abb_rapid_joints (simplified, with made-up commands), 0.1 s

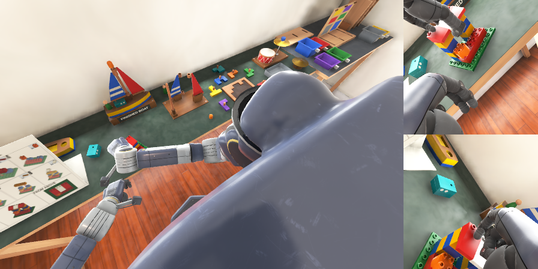R joints 9 24 -61 86 -19 -69 45, 514 2 99, 21 -13 -97, 97 18 19, 36, tips 15 12 113, 15 81 112, 6 43 74, -10 40 66, -21 39 59. L joints 66 48 -129 107 7 -49 53, 379 99 44, 0 0 -100, -91 42 0, 42, tips 15 -18 124, 24 -75 125, 6 -76 125, -10 -41 66, -21 -39 60. Torso joints 631. Base. Camera 78 -48 726, 34 -37 -87, -73 -68 0
T_ROB_R: MoveAbsJ [9.0,24.0,-61.2,86.0,-18.9,-68.7,45.2], v10, fine, tool0;
T_ROB_R: g_MoveTo 35.6;
T_ROB_R: Set_thumb [15.0,11.5,112.7];
T_ROB_R: Set_index [15.2,81.0,112.2];
T_ROB_R: Set_middle [6.1,43.3,74.3];
T_ROB_R: Set_ring [-9.7,40.5,65.7];
T_ROB_R: Set_little [-21.1,38.9,59.4];
T_ROB_L: MoveAbsJ [66.5,47.8,-128.6,107.2,6.8,-49.3,52.6], v10, fine, tool0;
T_ROB_L: g_MoveTo 42.1;
T_ROB_L: Set_thumb [15.2,-18.2,124.0];
T_ROB_L: Set_index [23.5,-74.9,125.3];
T_ROB_L: Set_middle [6.4,-75.6,124.7];
T_ROB_L: Set_ring [-9.7,-40.6,65.8];
T_ROB_L: Set_little [-21.0,-39.4,59.8];
Set_torso [631.2];
Set_base [0.0,0.0,0.0];

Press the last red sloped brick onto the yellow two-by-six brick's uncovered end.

T_ROB_R: MoveAbsJ [8.9,23.7,-61.3,84.0,-19.1,-67.2,45.8], v80, fine, tool0;
T_ROB_R: g_MoveTo 36.4;
T_ROB_R: Set_thumb [15.4,11.4,113.1];
T_ROB_R: Set_index [15.2,82.3,113.3];
T_ROB_R: Set_middle [6.1,43.3,73.7];
T_ROB_R: Set_ring [-9.8,40.6,65.0];
T_ROB_R: Set_little [-21.6,38.9,59.4];
T_ROB_L: MoveAbsJ [66.3,47.8,-128.4,107.0,7.1,-49.2,52.5], v10, fine, tool0;
T_ROB_L: g_MoveTo 42.4;
T_ROB_L: Set_thumb [15.3,-18.2,124.0];
T_ROB_L: Set_index [23.4,-75.2,125.3];
T_ROB_L: Set_middle [6.5,-76.1,124.7];
T_ROB_L: Set_ring [-9.7,-40.6,65.6];
T_ROB_L: Set_little [-21.7,-39.5,59.4];
Set_base [0.0,0.1,0.0];
